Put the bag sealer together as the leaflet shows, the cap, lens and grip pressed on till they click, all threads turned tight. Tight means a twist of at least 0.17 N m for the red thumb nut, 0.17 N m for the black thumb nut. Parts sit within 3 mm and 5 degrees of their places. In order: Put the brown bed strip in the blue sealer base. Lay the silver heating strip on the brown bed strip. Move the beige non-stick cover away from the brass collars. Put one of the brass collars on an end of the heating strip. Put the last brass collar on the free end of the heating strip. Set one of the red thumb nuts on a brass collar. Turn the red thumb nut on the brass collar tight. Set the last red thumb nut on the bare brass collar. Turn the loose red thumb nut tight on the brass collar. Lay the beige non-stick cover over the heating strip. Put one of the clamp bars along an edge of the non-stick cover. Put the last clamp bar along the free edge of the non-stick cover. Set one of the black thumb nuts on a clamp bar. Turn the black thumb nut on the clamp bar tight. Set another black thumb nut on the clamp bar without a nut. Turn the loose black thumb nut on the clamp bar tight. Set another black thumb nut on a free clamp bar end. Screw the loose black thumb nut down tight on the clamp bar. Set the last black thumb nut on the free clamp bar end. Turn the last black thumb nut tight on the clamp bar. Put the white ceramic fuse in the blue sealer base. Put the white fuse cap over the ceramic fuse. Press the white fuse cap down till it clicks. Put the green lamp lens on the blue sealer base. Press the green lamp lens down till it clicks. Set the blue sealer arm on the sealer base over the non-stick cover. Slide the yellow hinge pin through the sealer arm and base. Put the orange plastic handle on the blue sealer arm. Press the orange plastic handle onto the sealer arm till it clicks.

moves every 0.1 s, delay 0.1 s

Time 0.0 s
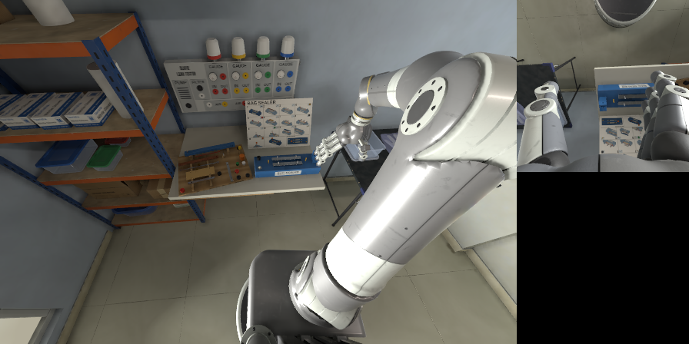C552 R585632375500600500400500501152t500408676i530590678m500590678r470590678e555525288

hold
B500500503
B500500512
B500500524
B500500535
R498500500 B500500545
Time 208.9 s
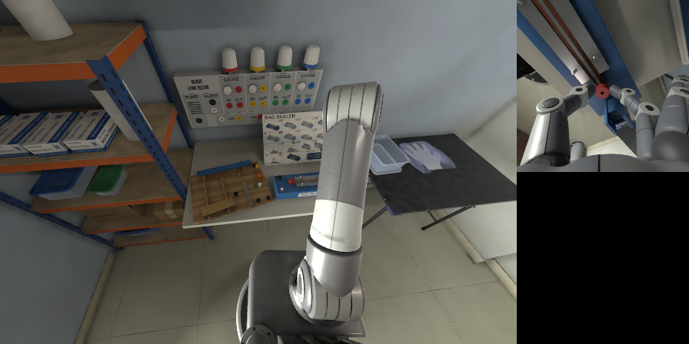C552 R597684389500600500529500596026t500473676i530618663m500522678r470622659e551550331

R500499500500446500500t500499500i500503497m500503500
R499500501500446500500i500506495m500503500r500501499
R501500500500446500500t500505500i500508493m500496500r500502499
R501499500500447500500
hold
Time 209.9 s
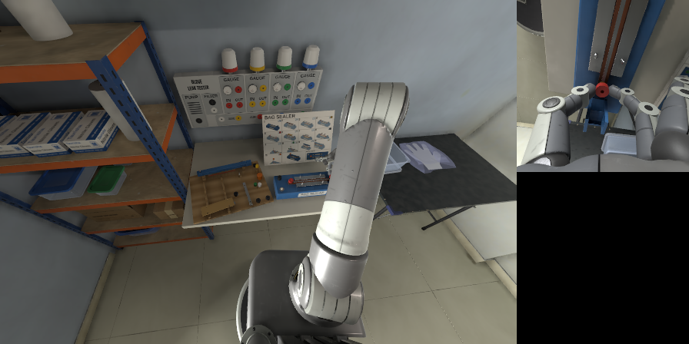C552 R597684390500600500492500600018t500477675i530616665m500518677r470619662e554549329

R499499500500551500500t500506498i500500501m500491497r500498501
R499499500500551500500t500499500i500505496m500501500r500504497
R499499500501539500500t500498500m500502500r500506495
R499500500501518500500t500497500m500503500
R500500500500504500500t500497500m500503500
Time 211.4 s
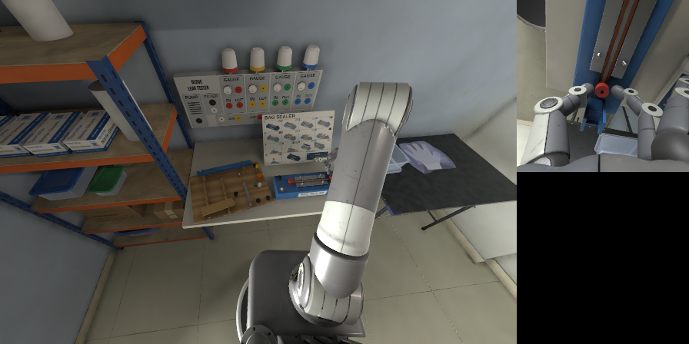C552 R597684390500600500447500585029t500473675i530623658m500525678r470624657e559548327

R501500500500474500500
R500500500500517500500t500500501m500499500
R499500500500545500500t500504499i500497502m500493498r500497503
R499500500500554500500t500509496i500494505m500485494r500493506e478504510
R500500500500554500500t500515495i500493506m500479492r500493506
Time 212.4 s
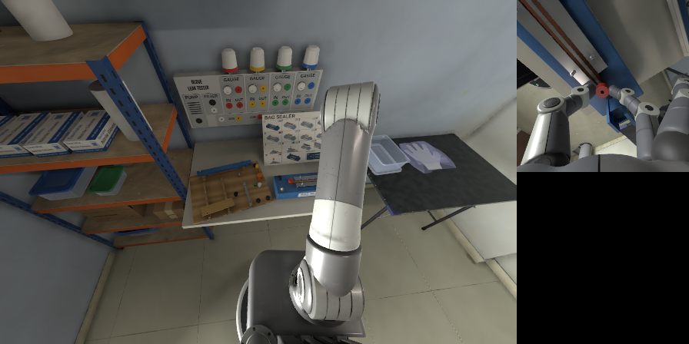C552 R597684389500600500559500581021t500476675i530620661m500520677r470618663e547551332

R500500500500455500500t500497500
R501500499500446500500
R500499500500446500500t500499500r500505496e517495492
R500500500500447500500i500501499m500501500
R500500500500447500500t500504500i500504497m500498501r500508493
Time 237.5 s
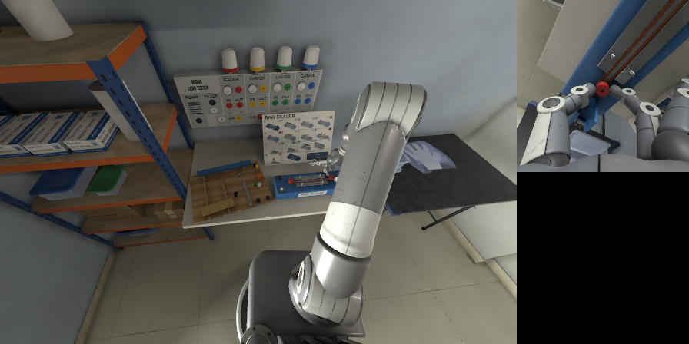C552 R597684390500600500428500569022t500476676i530625657m500522678r470619662e562548326

R499500500500551500500t500510496i500493506m500483493r500499500
R500500500500554500500t500513495i500491508m500481492r500496503e480504510
R501500500500554500500t500514495i500492506m500481493r500495504
R500499500500553500500t500510497i500496503m500486495r500499501
R500499500500553500500t500503499i500502498m500495499r500503498
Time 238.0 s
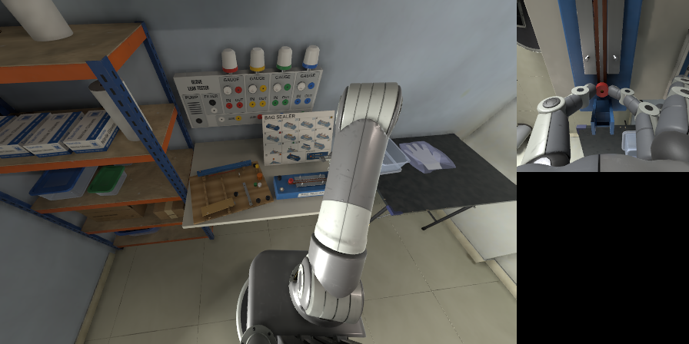C552 R597684389500600499517501599018t500477675i530614666m500518677r470611668e552550331

R500500500500546500500t500499500i500506496m500501500r500504497
R499500500500507500500t500497500m500502500
R499500500500466500500t500497500i500507495m500503500e509496495
R501500500500449500500
R500500500500446500500
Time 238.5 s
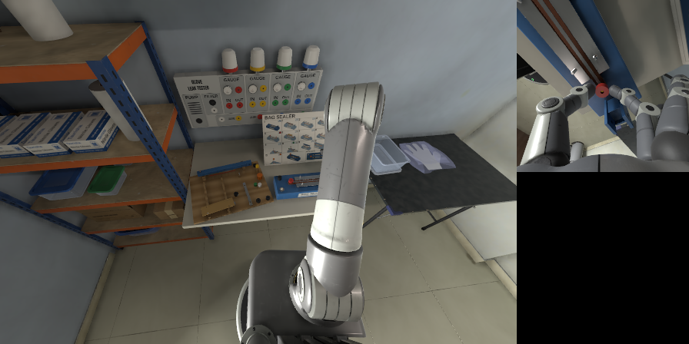C552 R597684390500600499529501596024t500474675i530619662m500522677r470613666e552550331

R500499500500446500500i500502498m500502500r500504497
R500500499500447500500t500503501i500506495m500498501r500511490
R500500500500447500500t500504501m500497501
R500499500500454500500
R501499500500493500500t500502499i500503497m500498499r500506495
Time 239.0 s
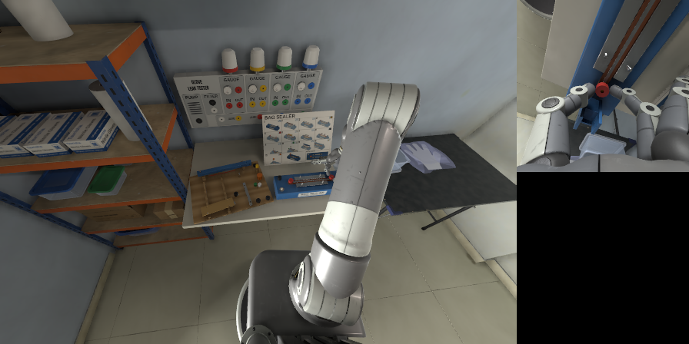C552 R597684390501600500433501574022t500475676i530622659m500521678r470619662e562548325

R500500500500534501500t500506497i500499501m500490496r500503497
R499501501500551500500t500510496i500494505m500483493r500498502e480504509
R500500500500554500500t500511496i500492507m500483493r500492506
R499499500500554500500t500512495i500491507m500483493
R499500500500554500500t500509497i500495504m500487495r500496503
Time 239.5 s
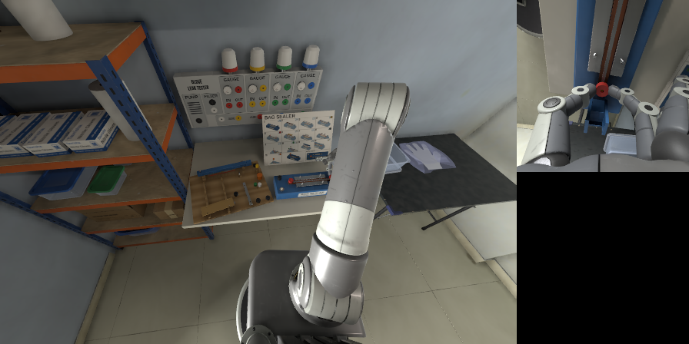C552 R598684389500600500495500600018t500477675i530617664m500519677r470616664e554550329

R499499500500554500500t500503499i500502498m500495498r500503498
R499499500500546500500t500499500i500507494m500501500r500505496
R499500501500507500500t500497500i500507495m500502500e494501502
R499500501500466500500t500496500m500503500
R500500500500448500500
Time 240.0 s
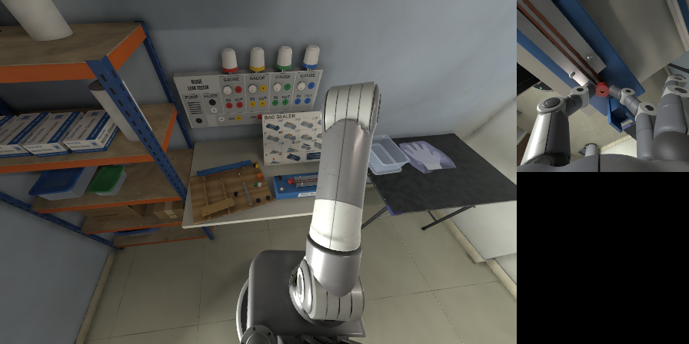C552 R597684390500600500548500588022t500475675i530616665m500521677r470618662e550551331

R501499499500445500500m500503500
R501499499500446500500i500502498r500502499
R500500500500447500500t500503501i500506494m500497501r500506495
R500500500500447500500t500504501i500506495m500497501r500505496
R500500500500455500500t500504500m500496500
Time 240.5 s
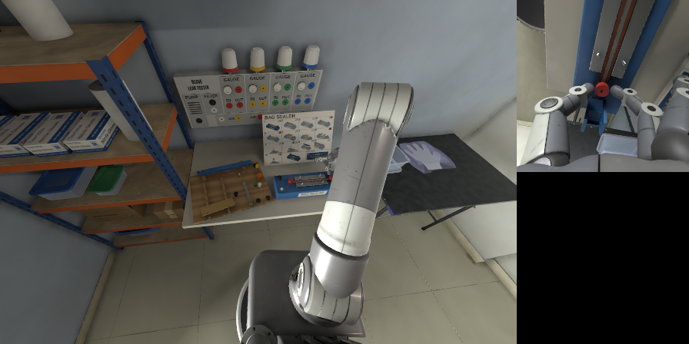C552 R597684390500600500448500585025t500474676i530621660m500522678r470623659e561548326

R500500500500493500500t500501499i500501499m500498499
R500500500500534500500t500506497i500497502m500490496r500497502e486502507
R500500501500552500500t500511496i500494505m500483493r500493506
R499500500500554500500t500513495i500492506m500480492r500493506
R500499500500554500500t500514495i500492506m500481493r500492506
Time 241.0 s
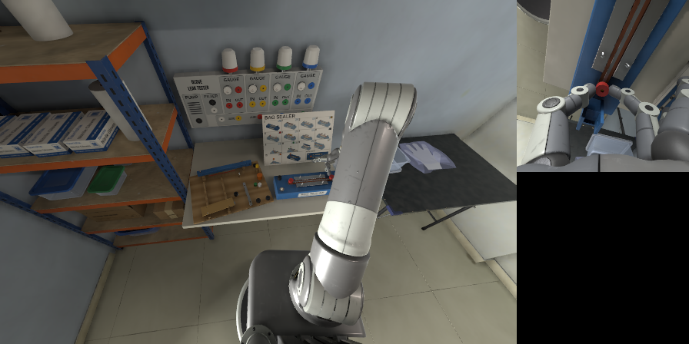C552 R598684390500600500475501597018t500476675i530621660m500518677r470620661e556549329

R500499500500554500500t500510497i500496503m500486495r500495504
R499499500500553500500t500503499i500502498m500495498r500501499
R499499500500545500500t500499500i500505496m500501500r500505496e480506508
R499500500500507500500t500497500m500502500r500505496
R499500500500466500500t500496500i500503498m500503500
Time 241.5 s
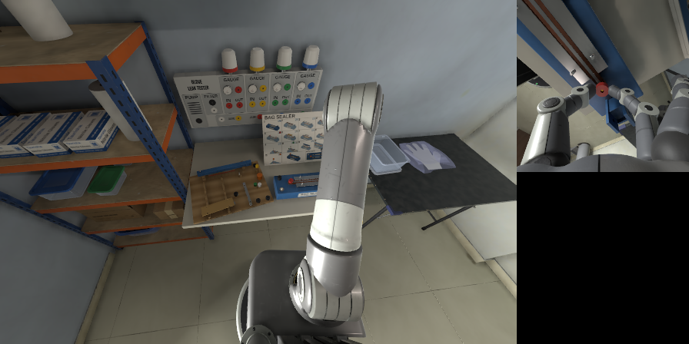C552 R597684390500600499560501580021t500476675i530618662m500520677r470618662e548552332

R501500499500449500500
R501500500500446500500t500499500
R500499500500446500500i500501499m500502500r500501499
R500500500500447500500t500503501i500504497m500498501r500505496
R500500500500447500500t500504501m500497501
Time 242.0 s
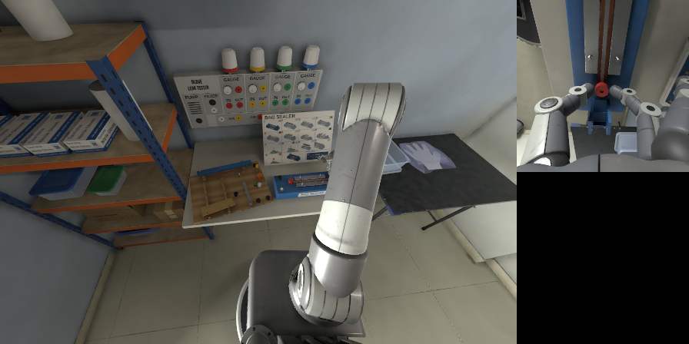C552 R597684390500600499467501594026t500473675i530621660m500523677r470621660e559549327

R500500500500454500500t500504500
R500500500500492500500t500501499m500498499
R500500500500533500500t500506497i500497502m500491496r500497502e487502506
R500500500500549500500t500510496i500493506m500483493r500493506
R500499500500552500500t500513496i500493506m500480492r500493506
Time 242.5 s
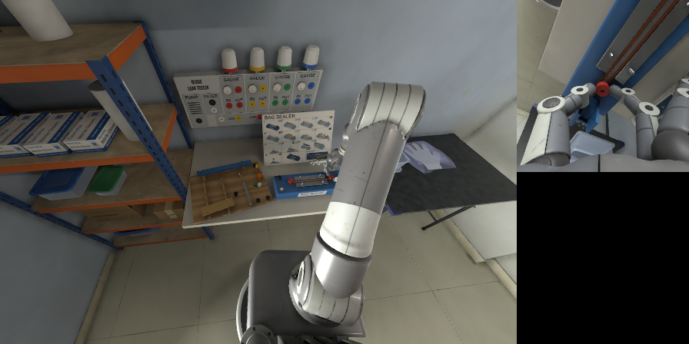C552 R597684390500600499454501589020t500476675i530623659m500519677r470623659e558549328

R500499500501552500500t500513495i500492506r500492506
R499499500501552500500t500510497i500495504m500485495r500495504
R499499500500551500500t500503499i500501499m500495498r500501499e479506510
R499499500500547500500t500499500i500505496m500501500r500505496
R499499501500529500500t500497500i500505496m500502500
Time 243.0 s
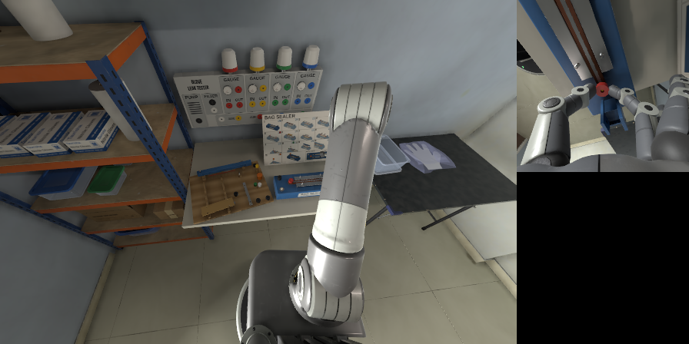C552 R597684389500600500549500587020t500476675i530616664m500520678r470616664e548551332

R500500500500510500500t500497500m500502500
hold
hold
R499500500500477500500i500501499m500503500r500502499
R500500500500455500500i500503497m500503500r500503497
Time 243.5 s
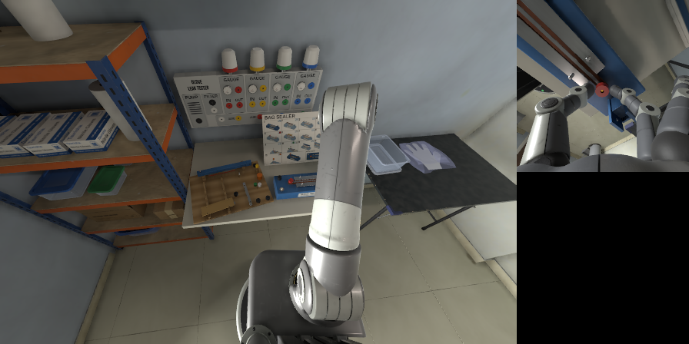C552 R597684390500600500560500580026t500473675i530620661m500522678r470620661e549551332

R501499499500449500500i500503497m500503500r500503497
R500499500500449500500t500499500i500503497r500503498
R500500500500448500500i500502498
R501500500500449500500t500503500i500502499m500496500
R501499500500449500500t500504500
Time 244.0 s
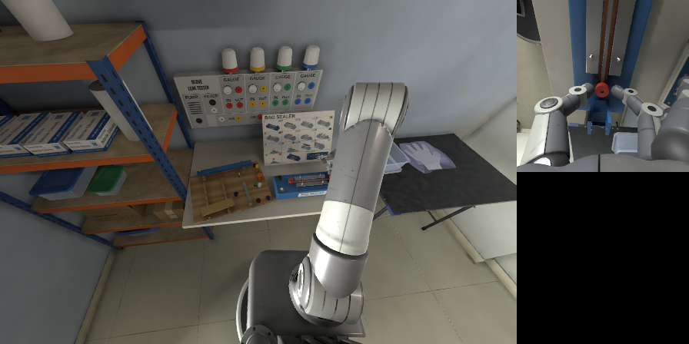C552 R597684389500600500465500593030t500472676i530624657m500525678r470624657e560548327

R500499500500456500500m500496500e511499495
R499500500500495500500t500501500m500501500
R499501500500535500500t500503499i500499501m500494498r500499501
R499501500500551500500t500509497i500495504m500486495r500495505
R500500500500554500500t500514495i500492507m500479492r500493506
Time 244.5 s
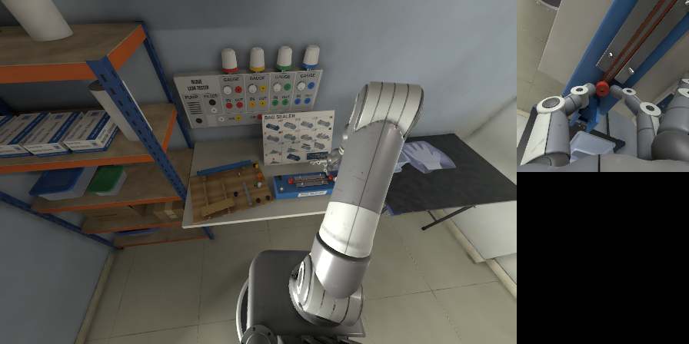C552 R597684389500600500455500589021t500476675i530624657m500520677r470624658e558549328

R500499500500554500500i500493506r500492507
R500499500500554500500t500510497m500486495r500495504
R500499500500554500500t500503499i500501499m500495499r500503498
R499499500500546500500t500499500i500504496m500501500r500506495
R500500500500507500500t500498500m500502500r500506495
